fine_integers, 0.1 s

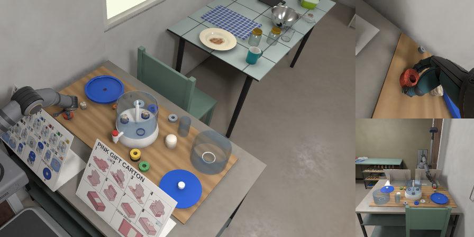R 551 146 26, 0 0 -100, 42 91 0, 44, tips 13 10 105, 20 66 106, 5 66 106. Base. Camera -43 -874 1317, 57 34 -75, 62 -78 11
55050,14578,2583,6753,30652,2,4394,1290,979,10456,1987,6627,10552,516,6639,10552,0,0,0

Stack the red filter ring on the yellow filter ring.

55076,14379,3059,6886,30622,-3,2895,1370,2167,10348,1916,5997,10460,516,5990,10435,4,3,0
